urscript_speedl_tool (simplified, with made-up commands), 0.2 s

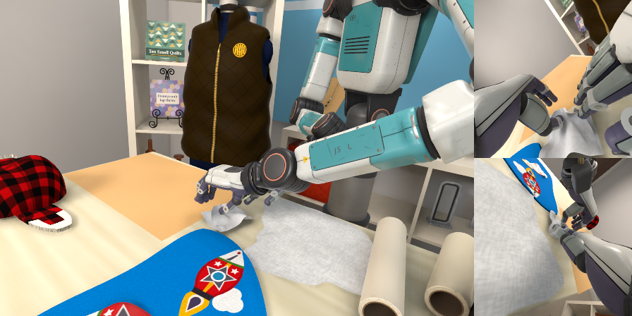R 121 332 635, -11 98 14, -93 -5 -36, 25, tips 55 104 75, 27 139 93, 4 149 98, -18 141 93, -39 120 81. L -28 309 583, -31 91 26, 72 41 -56, 29, tips 15 -26 122, 21 -70 123, 4 -70 123, -13 -70 119, -27 -72 108. Camera 1122, 2 32 95, 100 -6 0

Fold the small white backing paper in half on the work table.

right: speedl(in_tool([-0.004, 0.001, -0.005, 0.00, 0.00, 0.00]), a=5)
right: rq_move(184)
right: set_thumb([0.000, 0.000, 0.000])
right: set_index([0.000, 0.000, 0.000])
right: set_middle([0.000, 0.000, 0.000])
right: set_ring([0.000, 0.000, 0.000])
right: set_little([0.000, 0.000, 0.000])
left: speedl(in_tool([0.008, 0.006, 0.012, 0.00, 0.00, 0.00]), a=5)
left: rq_move(172)
left: set_thumb([0.005, 0.006, 0.001])
left: set_index([0.000, 0.000, 0.000])
left: set_middle([0.000, 0.000, 0.000])
left: set_ring([0.000, 0.000, 0.000])
left: set_little([0.000, 0.000, 0.000])
